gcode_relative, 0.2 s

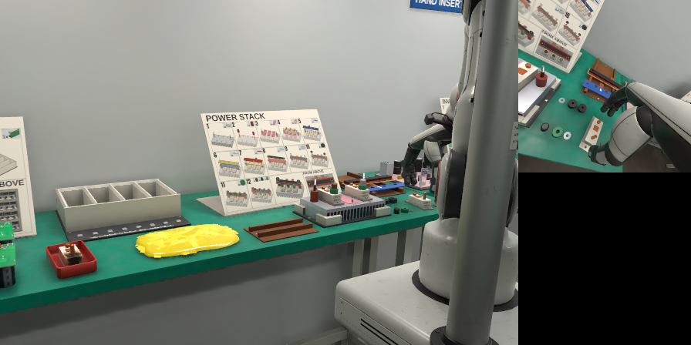R 520 -407 71, -1 0 -100, 98 -19 -1, 83, tips 22 14 177, 34 118 178, 9 119 178, -14 57 94, -30 55 84. Base. Camera -399 670 398, 85 -48 -22, -49 -87 2

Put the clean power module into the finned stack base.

G91 G1 X0.2 Y1.1 Z0.0 A0.0 B0.0 C0.0 S83.2
